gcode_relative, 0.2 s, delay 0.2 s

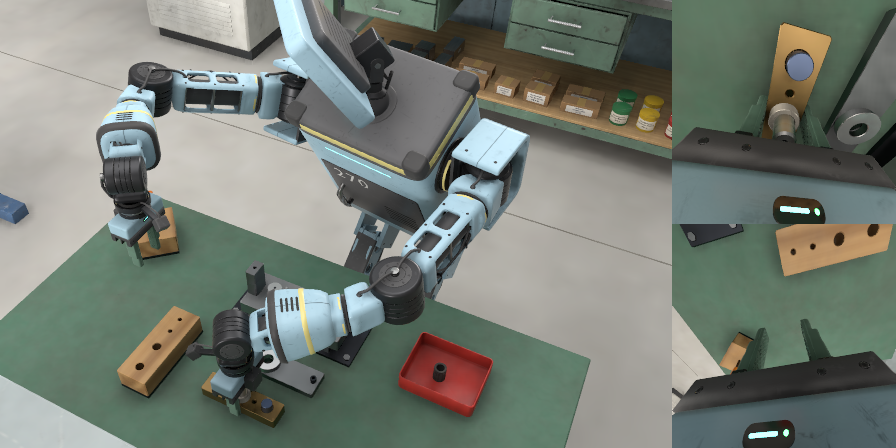R 556 -260 183, 0 0 -100, 99 17 0, 46. L 628 53 13, -1 0 -100, -99 -16 1, 44. Base. Camera 1128 655 1212, -58 -43 -69, -60 80 0

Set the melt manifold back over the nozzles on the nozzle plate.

T2 G91 G1 X-0.5 Y-0.2 Z22.0 A0.0 B0.0 C0.0 S33.9
